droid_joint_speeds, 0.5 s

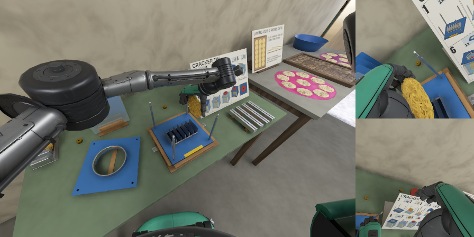R joints 111 28 -51 83 66 -115 44, 510 -131 552, 0 0 -100, 100 0 0, 96, tips 15 -12 123, 21 106 124, 4 106 125, -13 107 122, -28 104 102. L joints 95 -9 -95 69 56 -96 106, 515 -133 182, -1 0 -100, -88 -47 1, 91, tips 14 11 123, 21 -99 124, 4 -90 125, -12 -87 122, -27 -88 110. Torso joints 272. Base. Head -7 42. Camera 124 -10 545, 67 -9 -74, -12 -99 1

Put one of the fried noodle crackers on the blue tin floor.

[-0.01, 0.00, 0.00, 0.00, 0.00, 0.00, 0.00, 0.00, 0.000, 0.000, 0.000, 0.000, 0.000, 0.000, 0.000, 0.000, 0.000, 0.000, 0.000, 0.000, 0.000, 0.000, 0.000, -0.05, 0.00, 0.03, -0.01, -0.06, -0.01, -0.01, 0.21, 0.000, 0.000, 0.000, 0.000, 0.000, 0.000, 0.000, 0.000, 0.000, 0.000, 0.000, 0.000, 0.000, 0.000, 0.000, 0.002, 0.000, 0.000, 0.000, 0.00, 0.00]
